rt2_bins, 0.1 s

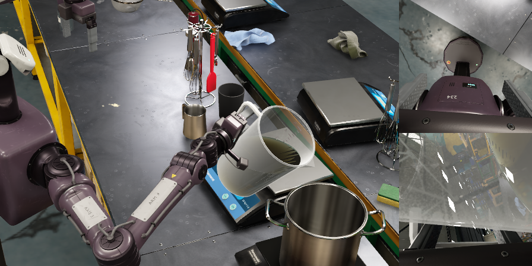R 561 -423 433, 99 14 -2, -6 34 -94, 67. L 310 -7 608, 0 0 -100, 0 -100 0, 110. Camera -569 -1338 1429, 58 57 -59, 71 -71 2

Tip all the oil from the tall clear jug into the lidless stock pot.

0 128 125 130 133 129 125 92 128 128 128 128 128 128 0
